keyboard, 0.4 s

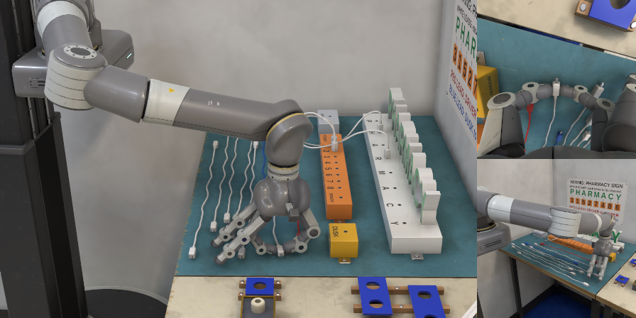R 57 856 1324, -5 100 0, -99 -5 -14, 10, tips 0 -18 157, 30 124 157, 0 14 161, -30 125 157. Base. Camera 1660, -1 44 90, 100 3 0

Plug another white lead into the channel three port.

> r7 x10 thumb 0 2 -1 index 0 -9 7 middle 0 -3 -3 ring 0 -9 7
